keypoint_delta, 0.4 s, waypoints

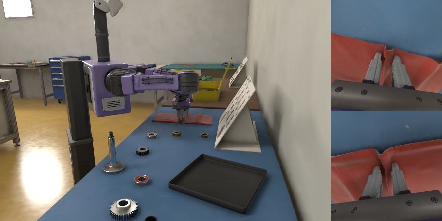R 82 450 1430, 4 98 17, -98 0 21, 23. L 105 449 1532, -3 99 -17, 98 0 -21, 24. Base. Camera 466, -1 27 96, 100 2 0

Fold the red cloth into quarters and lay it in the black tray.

R500504500486500503518500496 L502503500480501504513500497 B500500499
